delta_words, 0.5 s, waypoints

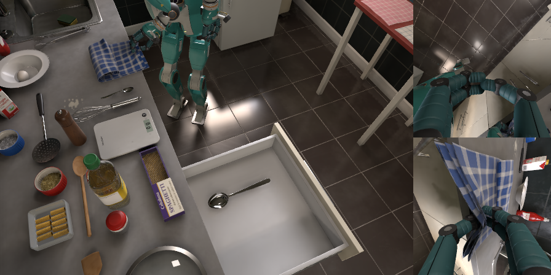R -327 887 1045, -75 60 -30, -56 -80 -22, 0, tips 0 -7 145, 12 7 147, -12 8 148. L 14 796 1001, 1 100 0, -52 0 -86, 0, tips 0 6 128, 12 -3 130, -12 -3 130. Base. Camera 1832, 0 84 54, 100 0 0

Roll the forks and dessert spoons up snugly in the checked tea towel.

R left 35 up 50 near 14 tipaway 7 tipright 17t500525485i500478489m500478489 L right 0t500500501i500501500m500501500 B500500500
